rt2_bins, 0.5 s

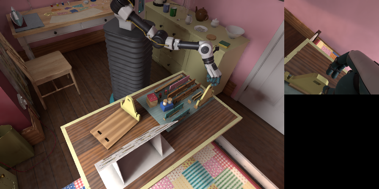R 697 -225 218, -1 0 -100, 91 -42 0, 23, tips 15 28 124, 23 66 126, 6 66 125, -10 40 66, -22 39 59. Base. Camera 655 -1145 966, -29 61 -74, 89 46 3

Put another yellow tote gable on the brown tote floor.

0 129 128 82 128 128 128 194 128 128 128 128 128 128 128 128 128 128 128 128 128 128 128 128 128 128
